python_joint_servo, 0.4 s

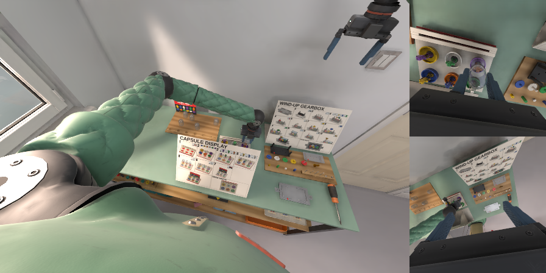R joints 105 44 -93 91 -80 97 -133, 851 -255 594, 0 0 -100, 0 -100 0, 110. L joints 75 23 -105 92 74 -70 84, 734 -25 96, 0 0 -100, 16 -99 0, 38. Torso joints 866. Base. Head 22 52. Camera 137 25 837, 56 23 -79, 37 -93 -1
right.servo_j([1.831, 0.766, -1.620, 1.584, -1.390, 1.694, -2.316])
right.gripper.move(0.110)
left.servo_j([1.302, 0.393, -1.832, 1.610, 1.283, -1.225, 1.467])
left.gripper.move(0.038)
torso.move(0.866)
base.move(0.000, 0.000, 0.000)
head.move(0.384, 0.906)

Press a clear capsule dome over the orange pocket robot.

left.servo_j([1.267, 0.372, -1.857, 1.560, 1.253, -1.186, 1.460])
left.gripper.move(0.028)
